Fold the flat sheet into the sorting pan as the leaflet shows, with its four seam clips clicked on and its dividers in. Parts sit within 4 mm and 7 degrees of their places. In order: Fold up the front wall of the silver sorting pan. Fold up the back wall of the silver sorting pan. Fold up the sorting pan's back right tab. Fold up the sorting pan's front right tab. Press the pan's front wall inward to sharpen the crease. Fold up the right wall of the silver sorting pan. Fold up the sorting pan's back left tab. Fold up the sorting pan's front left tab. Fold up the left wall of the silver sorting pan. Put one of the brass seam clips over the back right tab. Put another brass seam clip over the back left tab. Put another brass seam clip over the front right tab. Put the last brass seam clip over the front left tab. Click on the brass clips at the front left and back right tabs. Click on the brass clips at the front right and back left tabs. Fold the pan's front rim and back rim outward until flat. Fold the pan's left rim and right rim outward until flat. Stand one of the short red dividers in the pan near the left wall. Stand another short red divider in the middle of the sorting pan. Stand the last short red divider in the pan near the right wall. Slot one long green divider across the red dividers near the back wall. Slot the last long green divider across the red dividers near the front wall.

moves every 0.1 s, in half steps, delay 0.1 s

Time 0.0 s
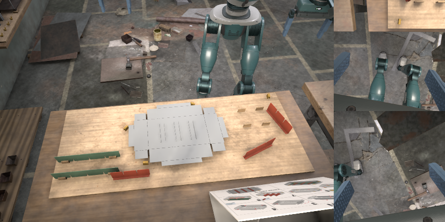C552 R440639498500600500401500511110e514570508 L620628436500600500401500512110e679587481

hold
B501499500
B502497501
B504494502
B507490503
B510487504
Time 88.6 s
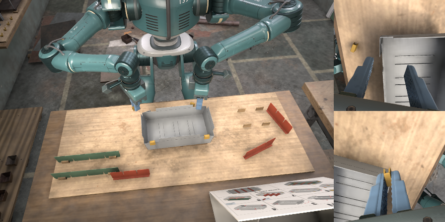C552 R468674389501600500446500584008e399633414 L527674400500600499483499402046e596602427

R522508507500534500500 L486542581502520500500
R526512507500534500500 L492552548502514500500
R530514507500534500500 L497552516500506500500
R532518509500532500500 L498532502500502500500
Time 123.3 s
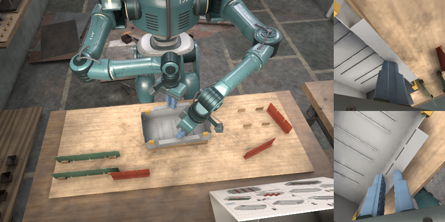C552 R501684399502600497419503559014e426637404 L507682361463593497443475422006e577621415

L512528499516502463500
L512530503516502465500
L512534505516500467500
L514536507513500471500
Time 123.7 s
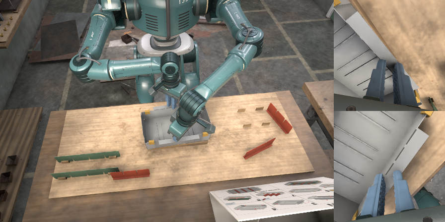C552 R501684399502600497419503559014e426637404 L506683361484599506439495421012e564619413

L514540507509502480500
L516546505
L516546507
hold
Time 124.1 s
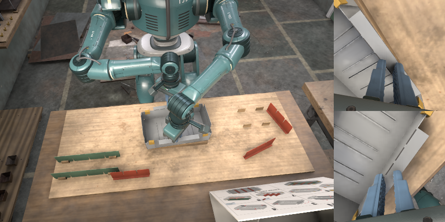C552 R501684399502600497419504559014e426637404 L506683361497599510439506421012e556619412

L516546507506500496500
hold
hold
hold
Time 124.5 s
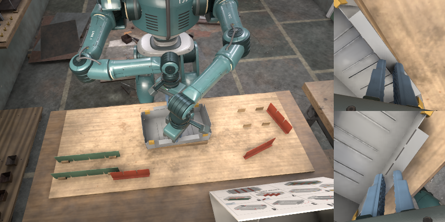C552 R501684399502600497419504559014e426637404 L506683361497599511439506421012e556619412

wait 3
R496526500 L516544507
R498512498 L514528505
R498496496504500504540 L512508503504500496540
R492480494504500502540 L516490501500500496540
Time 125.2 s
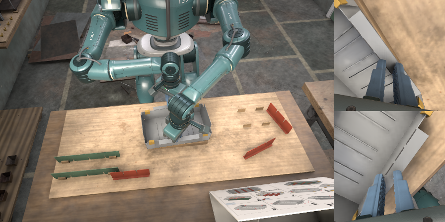C552 R501684398501600498419502559019e427636404 L507683361498599512439508421016e556619412

R486468495502500500540 L516472501494500498540
R476470497502500500536 L520464501488500497539
R470476499 L530472501486500497500
R470480497502500500500 L534478502486500497500
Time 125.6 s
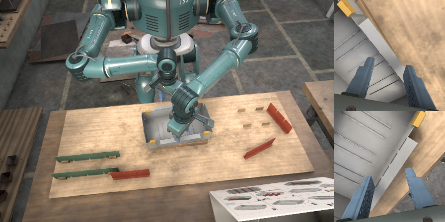C552 R496677397501600500419501559055e422633404 L512677361499600505439503421052e564613413

R476482499502500502500 L530480503488500497500
R486490499 L516488503492500500500
R496498500
hold
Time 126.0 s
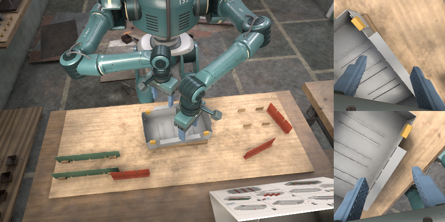C552 R493675397500600501419500559064e420632405 L516674362500600498439498421064e570610415

hold
hold
R500502500
hold
R500504500
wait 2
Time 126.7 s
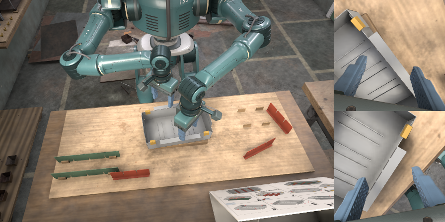C552 R493675397500600501419500559064e420632405 L516674362500600498439499421064e570610415

hold
R484500489500492498462
R471500479500482498500 L504502502500500500462
R469500473500474496500 L520502509500506500500
